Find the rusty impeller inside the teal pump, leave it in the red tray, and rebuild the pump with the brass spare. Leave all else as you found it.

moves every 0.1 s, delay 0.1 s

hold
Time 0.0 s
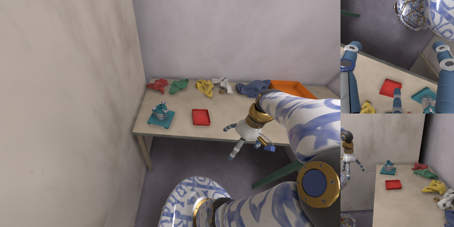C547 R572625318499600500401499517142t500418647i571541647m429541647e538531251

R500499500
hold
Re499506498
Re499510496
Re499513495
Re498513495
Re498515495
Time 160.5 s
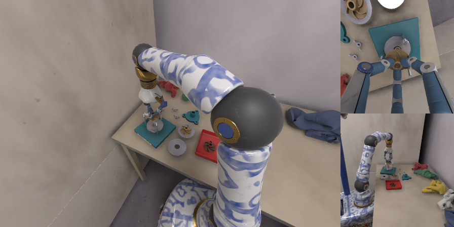C547 R478606347500600500401500486015t500485646i513508646m487508646e525537281

R500504500
hold
hold
R501500500
R501502500
R500504500
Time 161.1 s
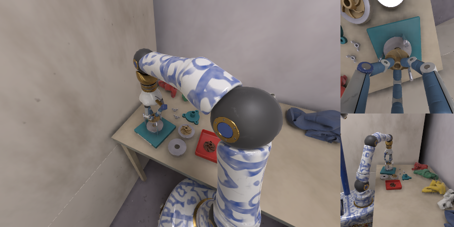C547 R478608347500600500401500486015t500485646i513508646m487508646e525537281

R500505500
R500505500
R500505500
R500504500
hold
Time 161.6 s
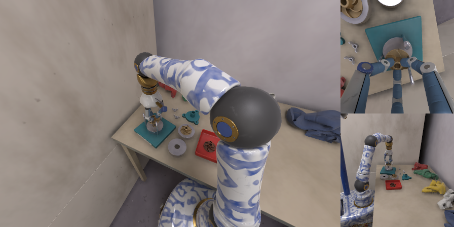C547 R478611347500600500401500486015t500485646i513508646m487508646e525537282

hold
hold
R500507499
R500515499
R500519500
R500518500
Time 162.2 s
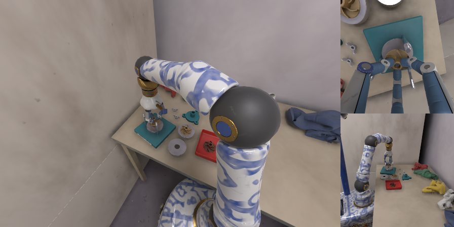C547 R478615347500600500401500486015t500485646i513508646m487508646e525538282

R501513500
R501509500
R500504500
hold
hold
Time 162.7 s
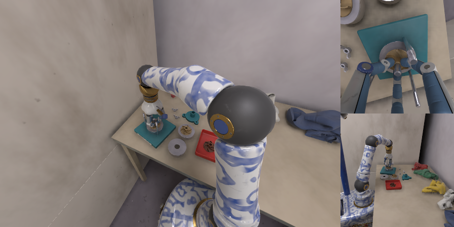C547 R478620347500600500401500486015t500485646i513508646m487508646e524538283

R500501500500499500500t500509495i488492493m512493493
Rt500503499i496497498m504497498
Rt500499500i501500500m499500500
Rt500499500i501501500m499501500
Rt500498500i501501500m499501500
R500499500t500498500i502501500m498501500
R500491500t500494500i505503500m495503500
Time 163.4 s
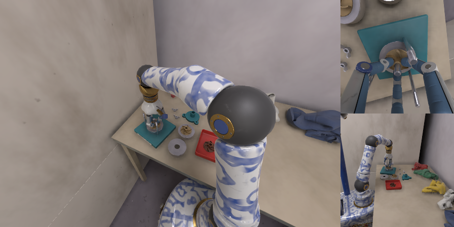C547 R478620347500600500401500485019t500483646i515509646m485509646e524538283

R500480500t500489500i510506500m490506500
R500468500500501500500t500485500i514508500m486508500
R501460499t500483500i516509500m484509500
R502462498t500482500i516509500m484509500
R505469495t500482500i516509500m484509500
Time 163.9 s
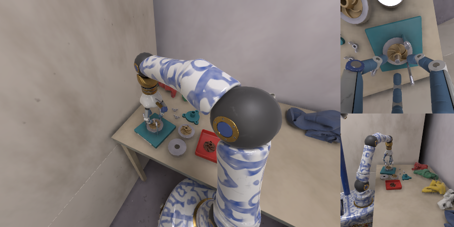C547 R478606347500600500401500486056t500464647i531518646m469518647e525537280

R510478490t500482500i516509500m484509500
R517483483t500483500i516509500m484509500
R525489475500501500500
R530495470500502500500
R531501470
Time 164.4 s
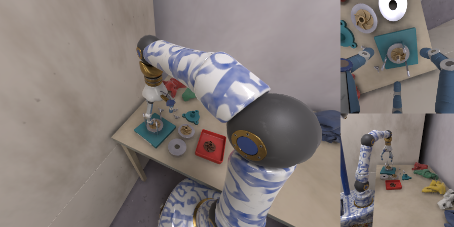C547 R486596338500600500401500487105t500439647i552530647m448530647e531533267

R528506473499502499500
R524511477
R520516480499501499500
R516523484
R513529487500502500500
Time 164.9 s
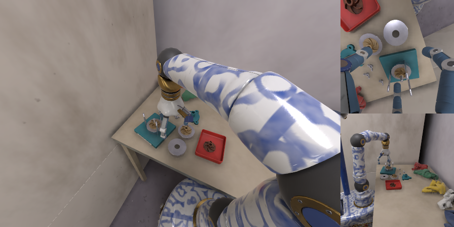C547 R499602325500600500401500490107t500438647i553531647m447531647e536531252

R512537489
R511541490
R508536492499501499500
R505525495
R503513498
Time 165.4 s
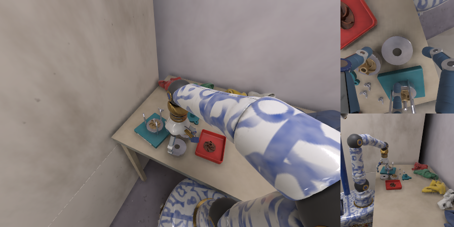C547 R505621320501600500400500492107t500438647i553531647m447531647e536531250

R501504499
hold
hold
R500506500t500505500i497499500m502499500
R500513500t500507500i496498500m504498500
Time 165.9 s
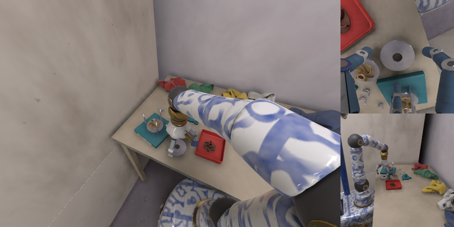C547 R505624319501600500400501492106t500439647i553531647m447531647e536531251

R500519500500500501500i496497500
R500520500t500502500i496497500m504497500
R501518500i496497500m504497500
R500512500i495498500m504497500
R500506500t500502500i495498500m504498500
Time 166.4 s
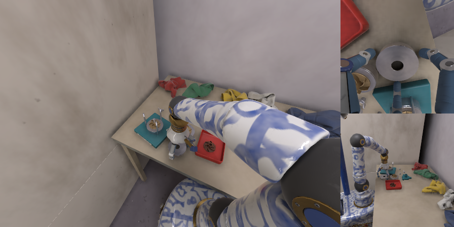C547 R505633319500600500400500492093t500444647i547527647m453527647e535531254

R500502500t500503500i495498500m504498500
Rt500503500i496497500m504498500
Rt500503500i496497500m504498500
Rt500504500i500499500m504498500
Rt500505500m504498500
Rt500505500m501500500
Rt500505499i491495499m507496499
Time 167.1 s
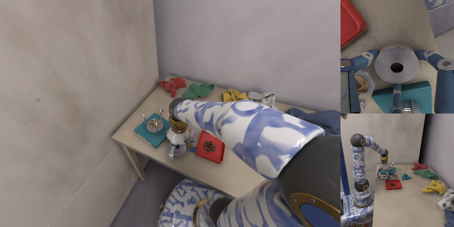C547 R505633319500600500400500492083t500450647i543525647m458525647e535531255

Rt500511498i482490497m516490497
Rt500517497i475486494m523486494
Ri477487495
hold
R500498500i478488495
R500490500
R500480500
R500465500
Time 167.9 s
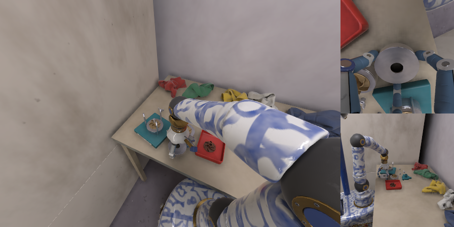C547 R505630319500600500400500492079t500451646i541523646m459523646e536531253

R500454500
R500453500
R498458501
R495465505
R491471509
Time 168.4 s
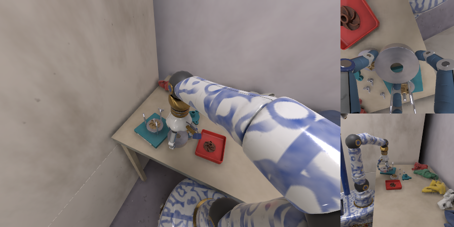C547 R504608320500600500400500492079t500451646i541523646m459523646e537531247

R488477513
R484482515
R479487520
R475491525501500500500
R468495532
